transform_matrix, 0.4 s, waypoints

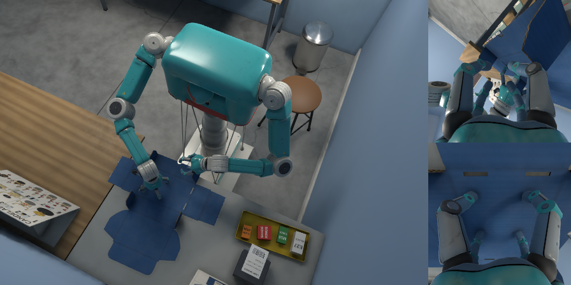R 500 -59 15, 0 0 -100, -76 65 0, 94, tips 0 -55 123, 55 0 123, 0 53 123, -54 0 123. L 370 31 104, 10 -74 -66, -5 66 -75, 42, tips 0 28 124, 27 0 123, 0 -27 123, -27 0 123. Base. Camera 806 362 1435, -40 -18 -90, -45 89 2
right matrix: -0.650 -0.760 -0.001 0.500 -0.760 0.650 0.005 -0.059 -0.003 0.004 -1.000 0.015; gripper: 0.094; thumb: 0.000 -0.055 0.123; index: 0.055 0.000 0.123; middle: 0.000 0.053 0.123; ring: -0.054 0.000 0.123
left matrix: -0.994 -0.054 0.096 0.370 -0.108 0.663 -0.741 0.031 -0.024 -0.747 -0.664 0.104; gripper: 0.042; thumb: 0.000 0.028 0.124; index: 0.027 0.000 0.123; middle: 0.000 -0.027 0.123; ring: -0.027 0.000 0.123
base: 0.000 0.000 0.000

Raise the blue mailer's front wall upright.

right matrix: -0.651 -0.759 -0.004 0.497 -0.759 0.651 -0.009 -0.062 0.009 -0.003 -1.000 -0.002; gripper: 0.095; thumb: 0.000 -0.054 0.123; index: 0.044 0.000 0.124; middle: 0.000 0.054 0.124; ring: -0.047 0.000 0.124
left matrix: -0.906 -0.061 0.420 0.343 -0.292 0.808 -0.512 0.019 -0.308 -0.586 -0.749 0.111; gripper: 0.045; thumb: 0.000 0.029 0.124; index: 0.029 0.000 0.123; middle: 0.000 -0.029 0.123; ring: -0.029 0.000 0.123
